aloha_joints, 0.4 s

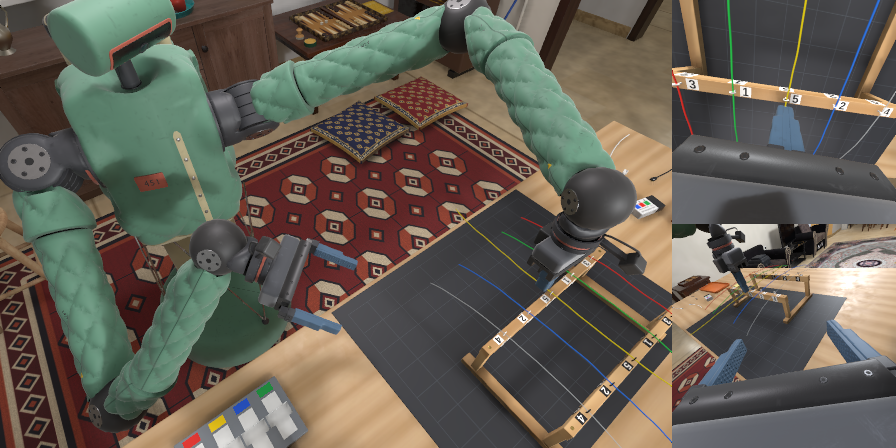R joints 53 5 -41 124 -150 81 24, 678 198 1036, 62 72 -31, 75 -66 0, 110. L joints -42 123 41 90 -68 82 25, 800 548 981, 5 1 -100, 8 -100 0, 0. Torso joints 457. Camera 960 50 1586, -58 29 -76, 46 89 -1
[-0.725, 2.146, 0.707, 1.563, -1.182, 1.426, 0.438, 0.00, 0.924, 0.080, -0.718, 2.159, -2.621, 1.406, 0.426, 1.00, 0.457]

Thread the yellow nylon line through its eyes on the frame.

[-0.723, 2.144, 0.707, 1.564, -1.184, 1.425, 0.437, 0.15, 0.924, 0.080, -0.719, 2.159, -2.621, 1.406, 0.426, 1.00, 0.457]
